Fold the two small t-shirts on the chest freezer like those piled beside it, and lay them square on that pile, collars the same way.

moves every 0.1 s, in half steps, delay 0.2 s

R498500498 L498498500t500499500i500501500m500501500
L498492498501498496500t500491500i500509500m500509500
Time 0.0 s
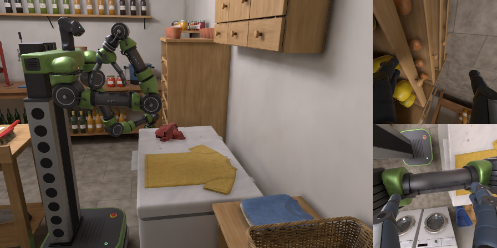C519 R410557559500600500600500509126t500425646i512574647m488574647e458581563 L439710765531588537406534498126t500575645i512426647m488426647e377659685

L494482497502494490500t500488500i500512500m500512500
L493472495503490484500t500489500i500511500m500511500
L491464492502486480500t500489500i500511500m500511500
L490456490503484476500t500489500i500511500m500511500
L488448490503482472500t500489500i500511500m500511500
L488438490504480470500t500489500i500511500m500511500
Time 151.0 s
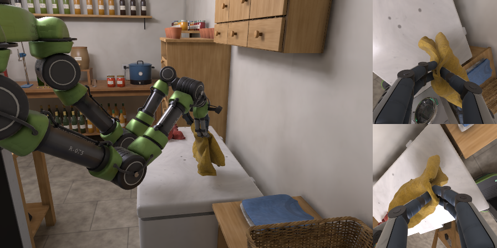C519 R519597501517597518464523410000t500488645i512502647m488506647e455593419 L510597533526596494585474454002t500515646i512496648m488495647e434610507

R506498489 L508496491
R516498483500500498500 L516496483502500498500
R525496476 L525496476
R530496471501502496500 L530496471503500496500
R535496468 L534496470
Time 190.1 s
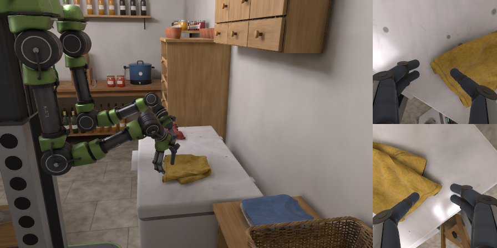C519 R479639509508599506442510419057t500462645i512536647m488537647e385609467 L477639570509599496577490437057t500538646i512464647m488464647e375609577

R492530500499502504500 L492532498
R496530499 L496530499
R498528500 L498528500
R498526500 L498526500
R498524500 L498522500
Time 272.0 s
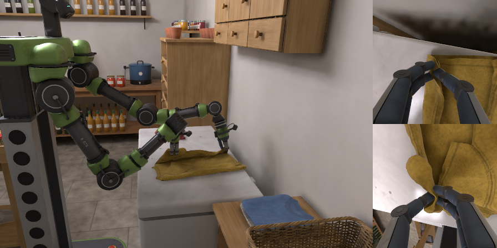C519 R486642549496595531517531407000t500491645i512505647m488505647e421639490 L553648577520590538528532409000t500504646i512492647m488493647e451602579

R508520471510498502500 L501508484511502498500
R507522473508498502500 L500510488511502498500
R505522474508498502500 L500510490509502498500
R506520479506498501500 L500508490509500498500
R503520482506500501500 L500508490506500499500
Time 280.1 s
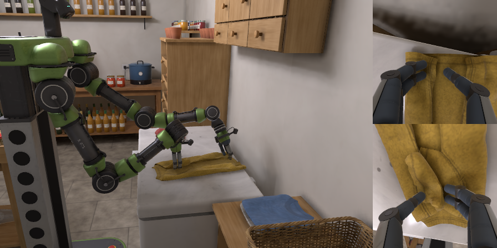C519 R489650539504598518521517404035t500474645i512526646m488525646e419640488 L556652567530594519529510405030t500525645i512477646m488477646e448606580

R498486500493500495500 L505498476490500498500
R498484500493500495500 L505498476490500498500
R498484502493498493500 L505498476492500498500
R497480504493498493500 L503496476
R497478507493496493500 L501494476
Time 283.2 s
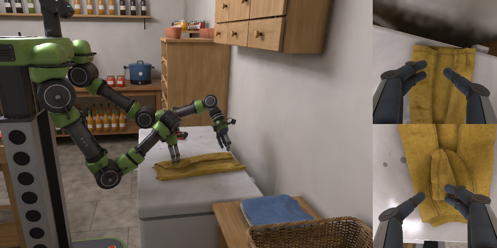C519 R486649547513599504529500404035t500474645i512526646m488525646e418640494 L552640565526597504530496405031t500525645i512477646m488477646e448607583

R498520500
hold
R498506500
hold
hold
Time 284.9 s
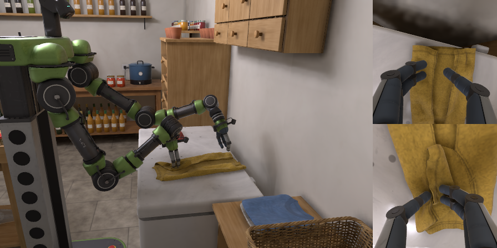C519 R487653544513599504529500404013t500485646i512515646m488516647e417640492 L552640565526597504530496405031t500525645i512477646m488477646e448607583

Rt500505500m500495500
Rt500506500i500495500m500495500
Rt500506500i500495500m500495500
Rt500506500i500495500m500494500
Rt500507499i500494500m500494500
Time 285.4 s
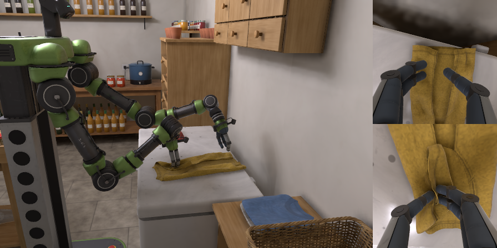C519 R487653543513599504529500404002t500491646i512510647m488510647e417640492 L552640565526597504530496405031t500525645i512477646m488477646e448607583

R500496500t500503498i500493499m500493499
R500492498i500492499m500494499
R500488498500502500500t500511496i500493497m500492497
R501484496500504498500t500522490i500486493m500485493
R501480496t500531482i500480488m500478488
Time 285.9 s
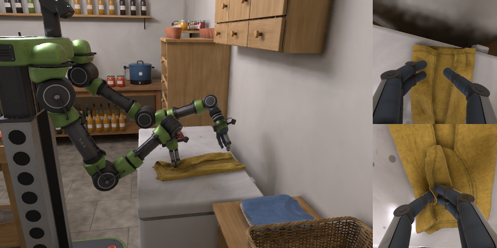C519 R487652543513599504529500404000t500491647i512506648m488507648e417640492 L552640565526597504530496405031t500525645i512477646m488477646e448607583

R499480496500504498500t500532479i500477486m500475486
R498480498
R498484498500502498500i500477487
hold
hold
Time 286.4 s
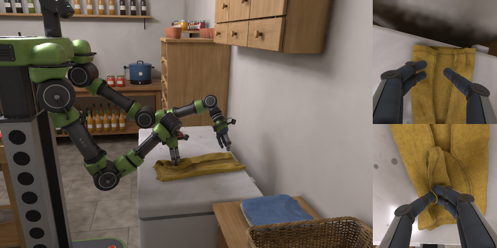C519 R488649543514599504526500404000t500494647i512505647m488507648e418640492 L552640565526597504530496405031t500525645i512477646m488477646e448607583

hold
R498498500
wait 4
R498502500
R498508502
R498512502500498502500
R497516504
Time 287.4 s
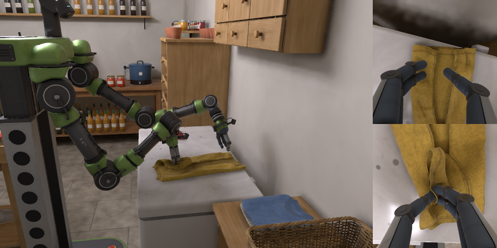C519 R488648542515599504526500403000t500494647i512505647m488507648e418640492 L552640565526597504530496405031t500525645i512477646m488477646e448607583

R497518504500496502500
R495518503
R495516503500496502500
R496514501
hold
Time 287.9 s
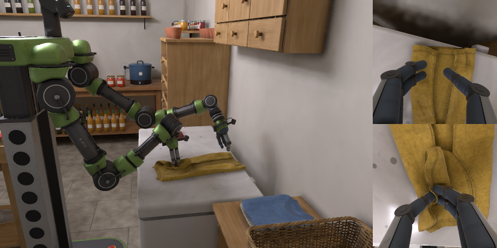C519 R487651543514599504528500404000t500494647i512505647m488507648e417640492 L552640565526597504530496405031t500525645i512477646m488477646e448607583

hold
hold
R498502502t500530481i500478488m500476487
R497502504t500519488i500488493m500486492
R497502506t500496496i500507498m500506497
R497502507t500479499i500520500m500519499
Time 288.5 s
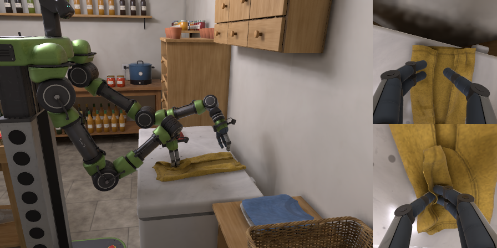C519 R487653543513599504529500404000t500494647i512505647m488507648e417640492 L552640565526597504530496405031t500525645i512477646m488477646e448607583

R496500509t500476500i500523500m500522500
R496498509t500479501i500520501m500522501
R495498507t500491500i500511500m500516500
R495500507i500504500m500511499
R497500507i500500501m500507500
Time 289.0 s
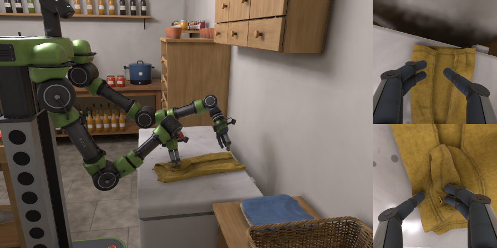C519 R487653545513599504529500404042t500471645i512528646m488530646e417640492 L552640565526597504530496405031t500525645i512477646m488477646e448607583

R497500507t500505499i500496499m500497500
R497498507t500514497i500489498m500487499
R497498507t500522492i500482495m500479496
R497498507t500520493i500483496m500480496
R497500506t500510497i500490498m500489498
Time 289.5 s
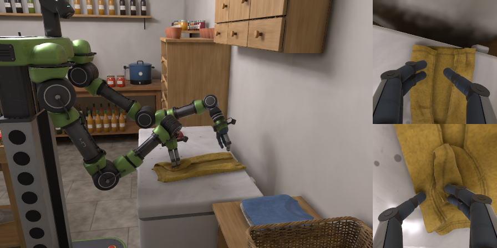C519 R486653547513599504529500404030t500478643i512523645m488528645e417640493 L552640565526597504530496405031t500525645i512477646m488477646e448607583

Rt500499503i500498501m500497501
R496498501t500495504i500501502m500501502
R496492501t500495504i500502502m500502502
R498488502m500502502
R498484502t500497502i500502501
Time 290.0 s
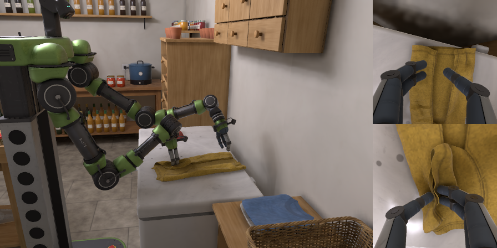C519 R486653547513599504529500404009t500488642i512513644m488515644e417640493 L552640565526597504530496405031t500525645i512477646m488477646e448607583

R498482502m500501501
R498486502t500498501i500501501m500501501
Ri500501501
Rt500489501i500510501m500508500
Rt500486501i500513501m500511500
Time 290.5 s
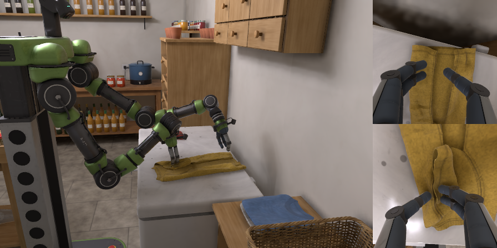C519 R486651548513599504529500404014t500485644i512515646m488517646e418640494 L552640565526597504530496405031t500525645i512477646m488477646e448607583

hold
hold
Rt500498500
hold
R498498498506500501500
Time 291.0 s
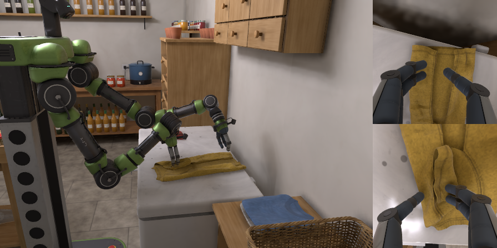C519 R486650548513599504529500404040t500471645i512528647m488528646e418640494 L552640565526597504530496405031t500525645i512477646m488477646e448607583

R499500496512500502500
R501500494515500505500
R502502492515500505500
R502500490515500505500
R505502487
R508502479502500498500
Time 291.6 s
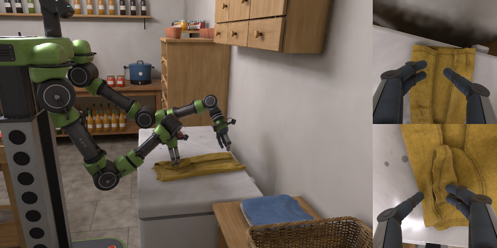C519 R486651547510599512529509405040t500471645i512528647m488528646e417640491 L552640565526597504530496405031t500525645i512477646m488477646e448607583

R512504472495500495500
R513502466489500492500
R512500468487500491500
R512500472486500489500
R510498478486500489500
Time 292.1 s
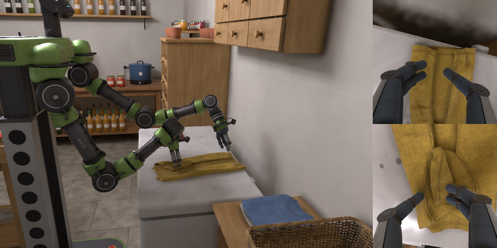C519 R488651543512598513529509405040t500471645i512528647m488528646e417641490 L552640565526597504530496405031t500525645i512477646m488477646e448607583

R508498481486500489500
R507498483488500490500
R507500483488500490500
R508500479488500490500
R508498477488500488500
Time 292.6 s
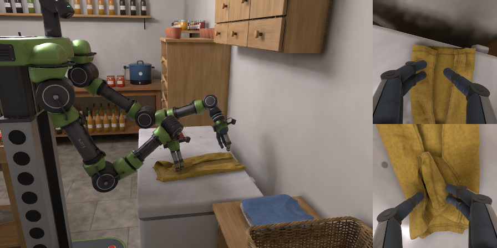C519 R491651538520598503529497404040t500471645i512528647m488528646e417641490 L552640565526597504530496405031t500525645i512477646m488477646e448607583

R509498475490498486500
R511498474492498486500
R512498472492498486500
R514498470493498484500
R512498468492498486500
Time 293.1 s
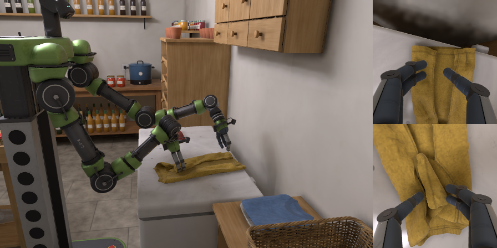C519 R493651533527596496529488405040t500471645i512528647m488528646e415641489 L552640565526597504530496405031t500525645i512477646m488477646e448607583

R513498466492498486500
R513498462494500489500
R514496458496500491500
R515496456498500491500
R512496458498498491500
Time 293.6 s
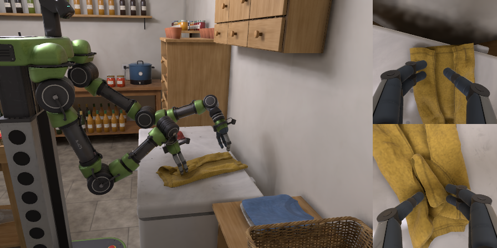C519 R496651526536593492529481406040t500471645i512528647m488528646e413642488 L552640565526597504530496405031t500525645i512477646m488477646e448607583

R509496463t500501500
R505494472503500496500
R502490478509502498500
R499484484513502498500
R497478485515502499500
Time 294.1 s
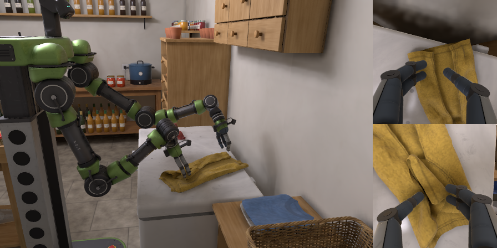C519 R499650518541591492529479407040t500471645i512528647m488528646e412643485 L552640565526597504530496405031t500525645i512477646m488477646e448607583

R496472489516502501500
R494468489516502501500t500499500
R493462493516502501500
R491466494512502500500
R493476497508502500500
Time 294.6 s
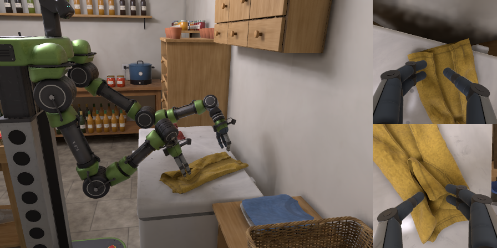C519 R499645515541591501527489404040t500471645i512528647m488528646e412643483 L552640565526597504530496405031t500525645i512477646m488477646e448607583

hold
hold
hold
hold
hold
